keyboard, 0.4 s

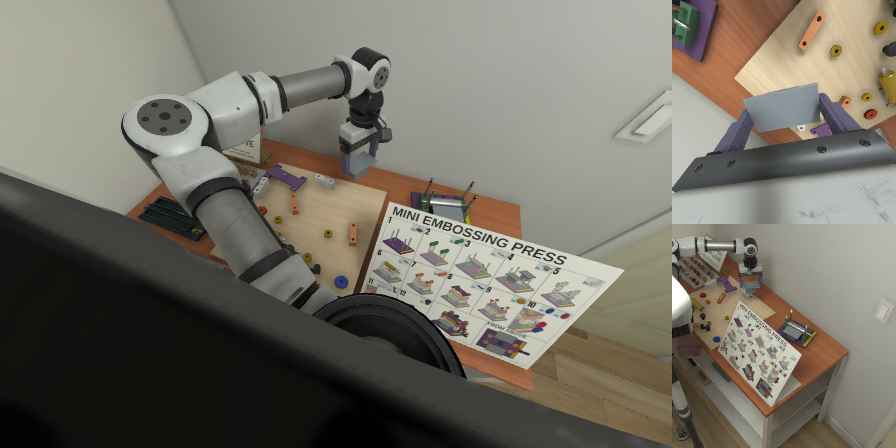R 64 426 494, 0 100 -1, -76 -1 -64, 89. Base. Head 22 56. Camera 641, 0 83 56, 100 0 0

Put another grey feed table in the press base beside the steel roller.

> d89 w29 e13 x10
